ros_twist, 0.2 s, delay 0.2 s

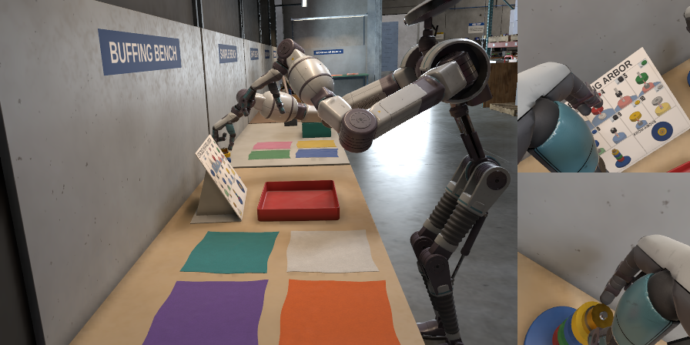R 1005 -157 175, 0 -1 -100, 100 1 0, 20, tips 20 31 154, 24 88 155, 9 55 88. L 776 151 376, 0 0 -100, -100 0 0, 119, tips 22 14 152, 30 -130 154, 6 -130 154. Base. Camera 615 2005 586, 10 -96 -24, -99 -9 -5

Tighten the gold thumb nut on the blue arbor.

right_twist: {linear: {x: 0.000, y: 0.000, z: 0.000}, angular: {x: 0.00, y: 0.00, z: 0.00}}
right_gripper: {position: 0.004}
right_thumb: {thumb_x: -0.021, thumb_y: 0.030, thumb_z: -0.004}
right_index: {index_x: 0.015, index_y: -0.032, index_z: -0.004}
right_middle: {middle_x: 0.000, middle_y: 0.000, middle_z: 0.000}
left_twist: {linear: {x: 0.000, y: 0.000, z: 0.000}, angular: {x: 0.00, y: 0.00, z: 0.00}}
left_gripper: {position: 0.119}
left_thumb: {thumb_x: 0.000, thumb_y: 0.000, thumb_z: 0.000}
left_index: {index_x: 0.000, index_y: 0.000, index_z: 0.000}
left_middle: {middle_x: 0.000, middle_y: 0.000, middle_z: 0.000}
cmd_vel: {linear: {x: 0.000, y: 0.000}, angular: {z: 0.00}}
